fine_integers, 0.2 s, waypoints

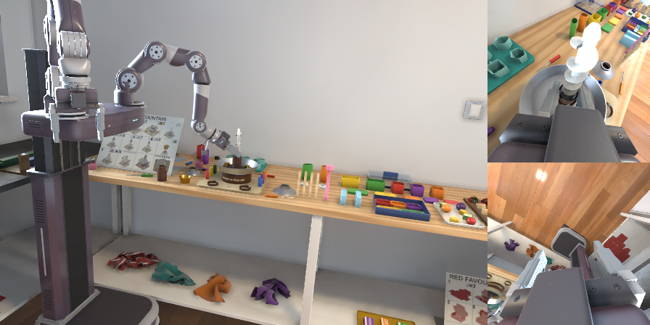R 277 -408 1136, 0 0 -100, -71 -70 0, 94. L 478 409 942, 71 42 -57, 51 -86 -1, 35. Base. Camera 922 -1208 1337, -24 94 -25, 96 26 6
27678,-40825,113612,-28923,12158,29,9400,47818,40928,94166,-24961,-6716,-12985,3476,0,0,0

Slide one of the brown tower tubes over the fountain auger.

27706,-40827,113603,-28929,12161,46,9400,47895,40923,94031,-24921,-6718,-13044,3085,1,14,1
